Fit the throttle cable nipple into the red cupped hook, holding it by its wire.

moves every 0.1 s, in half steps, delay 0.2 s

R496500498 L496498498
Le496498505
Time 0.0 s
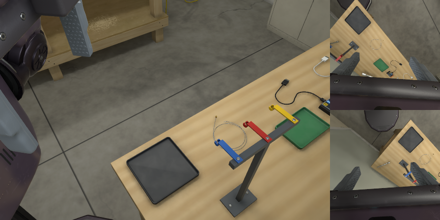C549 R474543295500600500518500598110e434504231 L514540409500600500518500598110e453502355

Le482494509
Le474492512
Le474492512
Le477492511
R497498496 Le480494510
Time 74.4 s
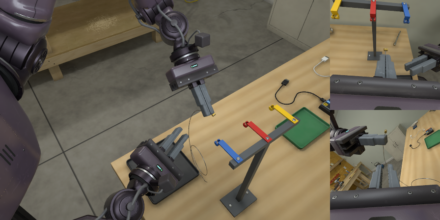C549 R506628345555502583565562455012e467602215 L525617350535561429413492451000e468513371

L532474475500498509500e510502474
L527486471500500504500e521510465
L522494473e519510474
L514496480
L505498489
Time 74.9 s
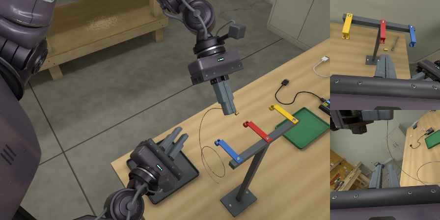C549 R507628345555502583565562455012e467602215 L534612343529564429415484450000e470513363

L499498497
hold
L496498498
hold
hold
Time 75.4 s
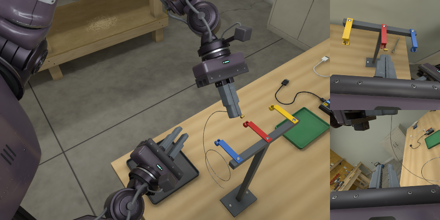C549 R507628345555502583565562455012e467602215 L535611342530564429415484450000e471513363

R497500496 L496498498502500501500
R497500496 L496498498
R497498496
hold
hold
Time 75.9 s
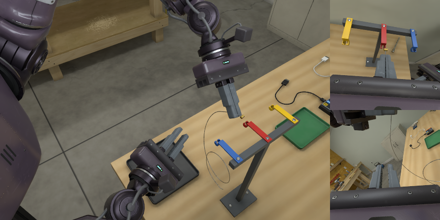C549 R507628345555502583565562455012e467602215 L535612342530565430415484450000e470513362

hold
hold
hold
hold
hold
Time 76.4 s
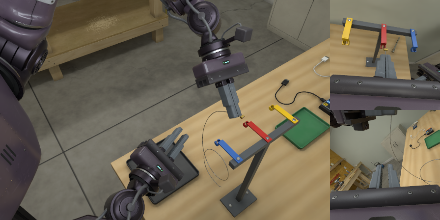C549 R507628345555502583565562455012e467602215 L535612342530565430415484450000e471513362

hold
hold
hold
hold
hold
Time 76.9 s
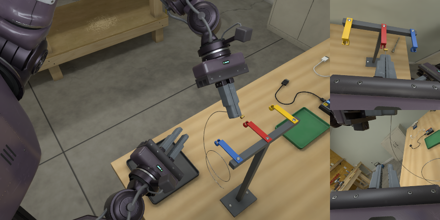C549 R507628345555502583565562455012e467602215 L535612342530565430415484450000e470513362

hold
hold
hold
hold
hold
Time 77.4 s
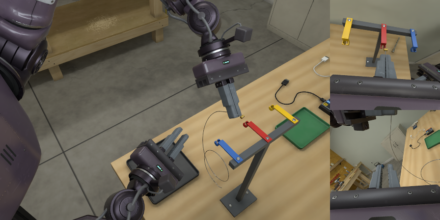C549 R507628345555502583565562455012e467602215 L535612342530565430415484450000e470513362

L503502495500506500500
L508504493500510500500
L509504491500510500500
L507502490500508500500
L502500492
hold
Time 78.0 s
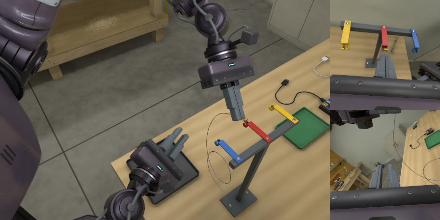C549 R507628345555502583565562455012e467602215 L537613340524565428412483456000e474516363

L496496498501500498500
hold
hold
hold
hold
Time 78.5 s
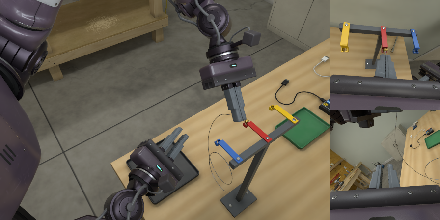C549 R507628344555502583565562455012e467602215 L538613340524565428412484456000e474516363

hold
hold
hold
hold
hold
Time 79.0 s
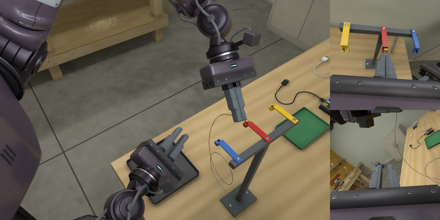C549 R507628345555502583565562455012e467602215 L538613340524565428412484456000e474516363

hold
hold
hold
hold
L497500496
